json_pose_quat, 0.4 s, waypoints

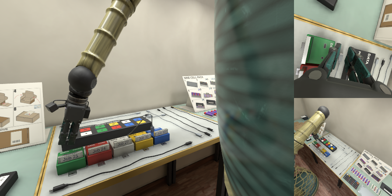R 692 15 856, 31 21 -93, 90 -37 22, 23. Base. Camera 153 178 1096, 65 -74 -20, -75 -66 -2
{"arm": {"position": [0.692, 0.015, 0.856], "rotation": [0.003, 0.805, 0.562, 0.190], "gripper": 0.023}, "base": [0.000, 0.000, 0.000]}

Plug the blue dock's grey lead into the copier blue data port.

{"arm": {"position": [0.705, 0.008, 0.852], "rotation": [-0.029, 0.807, 0.565, 0.169]}}
